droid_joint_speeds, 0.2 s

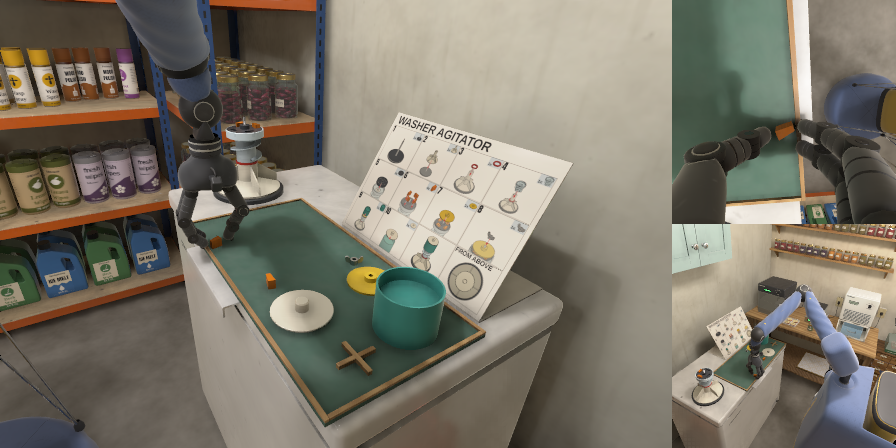R joints 124 34 -126 124 -61 14 1, 631 -158 38, 0 1 -100, -99 11 0, 33, tips 0 -28 177, 15 27 178, -15 27 178. Torso joints 576. Base. Camera 462 -924 453, 47 76 -46, 86 -51 4

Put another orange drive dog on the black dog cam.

[0.00, 0.00, 0.00, 0.00, 0.00, 0.00, 0.00, 0.81, 0.000, 0.020, 0.000, 0.000, -0.019, 0.000, 0.000, -0.020, 0.000, 0.000, 0.000, 0.000, 0.00]
